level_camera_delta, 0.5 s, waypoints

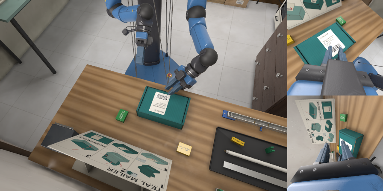R -51 663 545, -14 53 -84, 4 85 53, 39. L 85 751 439, -68 68 -29, -39 0 92, 22. Base. Camera 1680, -5 88 48, 100 5 0

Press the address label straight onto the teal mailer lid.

R501500501500500500555 L603451504494487512572 B500500500
